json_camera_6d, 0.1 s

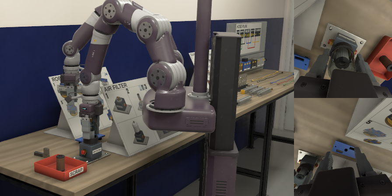R -319 12 1849, -2 98 22, 3 -22 98, 54. L -216 136 1670, -2 98 21, -35 19 -92, 63. Base. Camera 595, 3 -98 -21
{"right": {"position": [-0.319, 0.012, 1.849], "rotation": [-0.999, -0.024, 0.025, 0.030, -0.219, 0.975], "gripper": 0.054}, "left": {"position": [-0.216, 0.136, 1.670], "rotation": [0.938, 0.089, -0.334, -0.346, 0.191, -0.919], "gripper": 0.063}, "base": [0.000, 0.000, 0.000]}

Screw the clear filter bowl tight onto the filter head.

{"right": {"position": [-0.319, 0.012, 1.849], "rotation": [-0.999, -0.024, 0.025, 0.030, -0.219, 0.975], "gripper": 0.054}, "left": {"position": [-0.217, 0.135, 1.670], "rotation": [0.926, 0.091, -0.365, -0.376, 0.188, -0.907], "gripper": 0.068}, "base": [0.000, 0.000, 0.000]}
